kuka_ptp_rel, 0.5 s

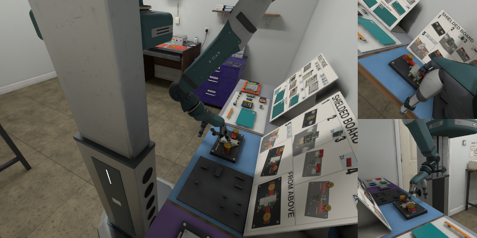R joints 79 88 129 -83 6, 134 -295 32, 9 -15 -98, 10 -98 16, 70, tips 15 -12 123, 15 103 125, 6 43 75. Torso joints 908. Base. Camera -397 -388 483, 73 35 -58, 46 -89 4

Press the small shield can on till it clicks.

PTP_REL {A1 0.15, A2 0.39, A3 -0.36, A4 -0.02, A5 -0.10}
GRIP(70.6)
